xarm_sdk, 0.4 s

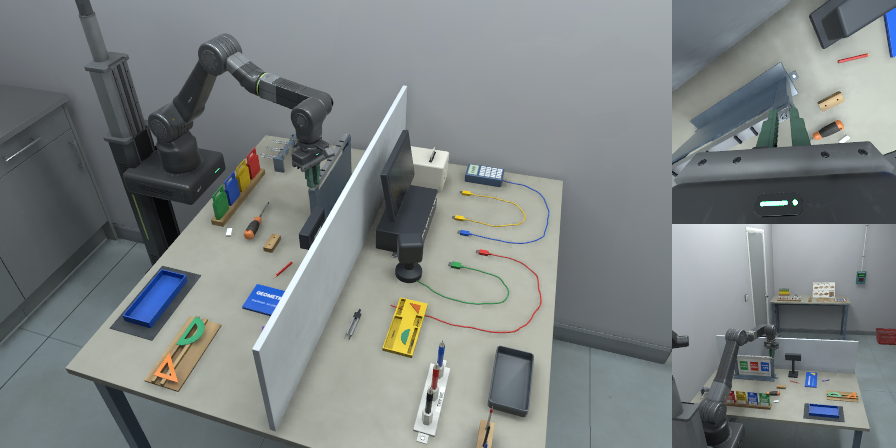R 697 -185 213, 0 0 -100, -41 -91 0, 15. Base. Camera 1281 -1401 1162, -30 71 -64, 93 36 -4
arm.set_servo_cartesian([697.4, -184.8, 212.7, -179.9, 0.1, -24.3])
arm.set_gripper_position(114)
base.move(0.0, 0.0, 0.0)

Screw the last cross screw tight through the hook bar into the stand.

arm.set_servo_cartesian([697.4, -184.8, 212.7, -179.9, 0.1, -24.4])
arm.set_gripper_position(0)
base.move(0.0, 0.1, 0.0)
